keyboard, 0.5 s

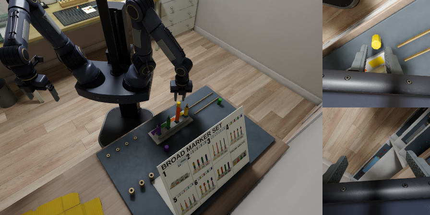R -517 649 564, 0 100 0, 100 0 -9, 110. L 113 795 691, 0 100 0, 100 0 4, 31. Base. Camera 1726, 1 78 62, 100 -2 0

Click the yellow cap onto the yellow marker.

L> f5 q1
